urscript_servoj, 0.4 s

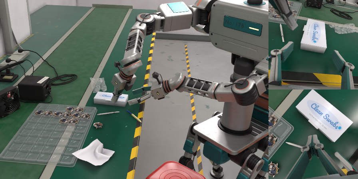R joints 90 22 -104 67 -144 113 95, 673 -307 810, 3 -45 -89, -100 -8 1, 0. L joints 62 -7 -96 75 11 -45 -96, 562 -298 791, 58 -69 -43, -77 -64 0, 108. Torso joints 250. Camera 1524 867 1586, -57 -69 -44, -78 63 2
servoj([1.5775, 0.3792, -1.8177, 1.1641, -2.5192, 1.9755, 1.6634]) # right
rq_move(255) # right
servoj([1.0844, -0.1304, -1.6807, 1.3147, 0.1851, -0.7883, -1.6839]) # left
rq_move(64) # left
set_torso([0.250])

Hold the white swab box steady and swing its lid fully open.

servoj([1.5777, 0.3797, -1.8177, 1.1652, -2.5195, 1.9752, 1.6632]) # right
servoj([1.0544, -0.1929, -1.6818, 1.1696, 0.1103, -0.6962, -1.6693]) # left
rq_move(83) # left
